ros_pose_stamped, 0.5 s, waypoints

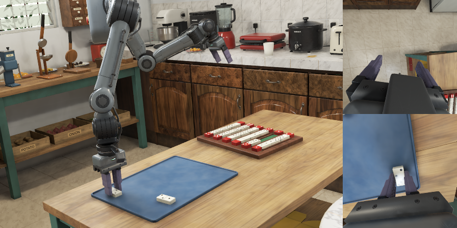R -73 -703 843, 0 0 -100, -84 -54 0, 26. L 580 255 1057, 41 7 -91, 33 -94 7, 94. Base. Camera -57 -2026 1434, 14 95 -27, 98 -17 -8
right_pose: {position: {x: -0.0727, y: -0.7032, z: 0.8433}, orientation: {x: 0.876, y: -0.482, z: 0.000, w: 0.001}}
right_gripper: {position: 0.0259}
left_pose: {position: {x: 0.5796, y: 0.2553, z: 1.0574}, orientation: {x: -0.961, y: -0.173, z: -0.214, w: 0.000}}
left_gripper: {position: 0.0940}
base: {forward: 0.0000, left: 0.0000, turn_left: 0.000}

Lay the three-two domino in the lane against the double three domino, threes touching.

right_pose: {position: {x: -0.0483, y: -0.6925, z: 0.8785}, orientation: {x: 0.892, y: -0.452, z: 0.000, w: -0.003}}
right_gripper: {position: 0.0002}
base: {forward: -0.0001, left: -0.0001, turn_left: 0.000}
